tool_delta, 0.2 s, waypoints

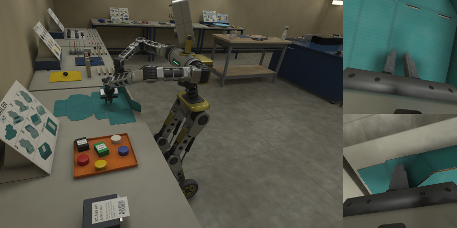R -336 683 1509, 0 100 0, 37 0 -93, 0. L -371 690 1300, -21 86 47, 92 1 39, 19. Base. Camera 708, 4 50 86, 100 -9 0

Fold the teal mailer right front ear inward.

R481512501500500499501 L491503510499498501501 B500500500
